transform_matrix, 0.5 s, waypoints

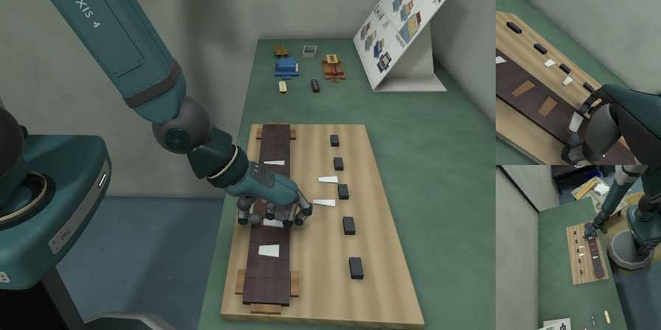R 460 50 18, 1 8 -100, 100 -3 1, 24, tips 16 20 106, 17 73 108, 6 45 63. Base. Camera 484 -407 470, -11 81 -58, 99 10 -5
matrix: 0.028 1.000 0.010 0.460 0.996 -0.028 0.080 0.050 0.080 0.008 -0.997 0.018; gripper: 0.024; thumb: 0.016 0.020 0.106; index: 0.017 0.073 0.108; middle: 0.006 0.045 0.063
base: 0.000 0.000 0.000

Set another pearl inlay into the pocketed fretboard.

matrix: 0.030 0.999 -0.023 0.450 0.997 -0.029 0.078 0.050 0.077 -0.026 -0.997 0.017; gripper: 0.023; thumb: 0.016 0.020 0.107; middle: 0.006 0.044 0.065
